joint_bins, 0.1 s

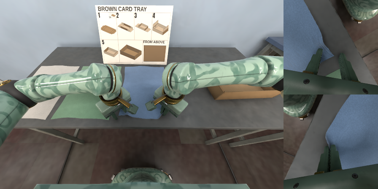R joints 106 33 -93 128 118 -105 -5, 417 -98 13, 0 1 -100, 73 69 1, 2. L joints 89 31 -76 129 125 -130 4, 411 96 13, 0 0 -100, -68 73 0, 38. Torso joints 139. Base. Head 0 54. Camera 237 0 398, 58 0 -81, 0 -100 0

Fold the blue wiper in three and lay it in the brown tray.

128 128 128 128 128 128 128 0 128 129 128 130 127 128 129 107 128 128 128 128 128 128
